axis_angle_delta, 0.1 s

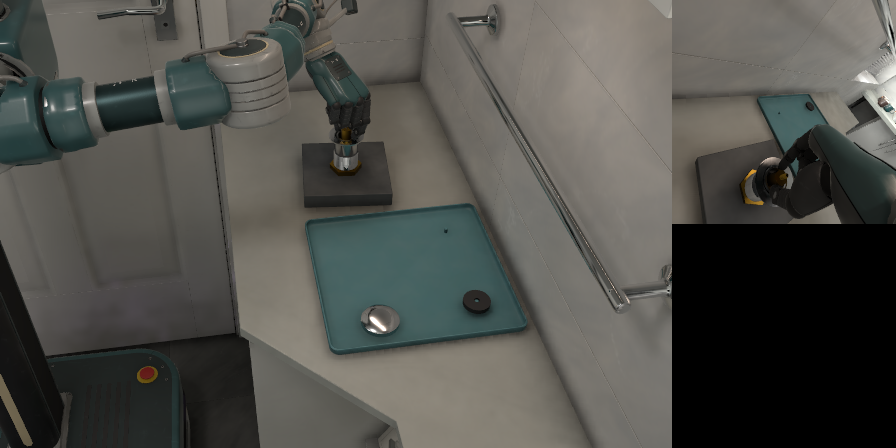R 572 67 116, 0 0 -100, 59 -81 0, 12, tips 14 28 124, 16 64 125, 6 45 63, -10 43 56, -22 41 51. Base. Camera 378 -1001 879, 12 73 -67, 99 -15 1

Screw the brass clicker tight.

position: 0.0 -0.1 0.0; rotation: 0.00 0.00 1.00 25.0; gripper: 1.3; thumb: -0.1 -0.1 -0.1; index: 0.0 0.0 0.0; middle: 0.0 0.0 0.0; ring: 0.0 -0.1 0.0; little: 0.0 0.0 0.0
base: 0.0 0.0 0.0
